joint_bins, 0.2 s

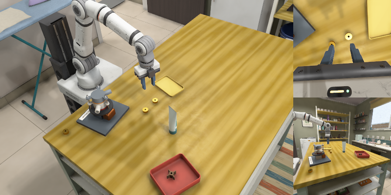R joints 0 14 95 0 71 21, 555 -4 129, 0 -1 -100, 36 93 0, 40. Torso joints 459. Camera 1236 -738 1025, -49 52 -70, 77 63 -7

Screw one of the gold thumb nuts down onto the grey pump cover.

124 138 137 130 108 78 93 128
